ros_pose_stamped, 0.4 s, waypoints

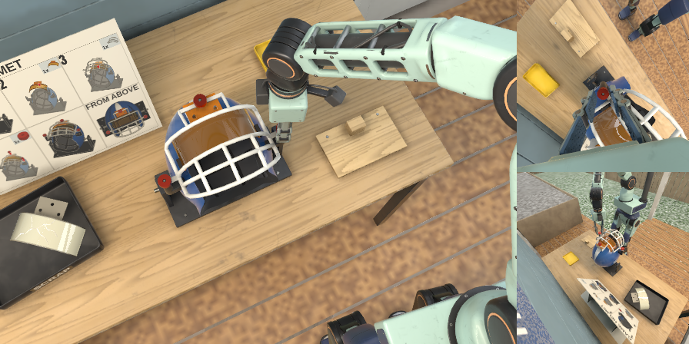R 496 204 1003, 1 1 -100, -97 26 0, 32. Base. Camera 115 367 1976, 30 -9 -95, -29 -96 0
pose: {position: {x: 0.4959, y: 0.2036, z: 1.0025}, orientation: {x: -0.607, y: 0.794, z: 0.001, w: 0.004}}
gripper: {position: 0.0317}
base: {forward: 0.0000, left: 0.0000, turn_left: 0.000}

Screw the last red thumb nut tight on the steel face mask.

pose: {position: {x: 0.4957, y: 0.2038, z: 1.0027}, orientation: {x: -0.905, y: 0.425, z: -0.002, w: 0.002}}
base: {forward: 0.0000, left: -0.0002, turn_left: 0.000}
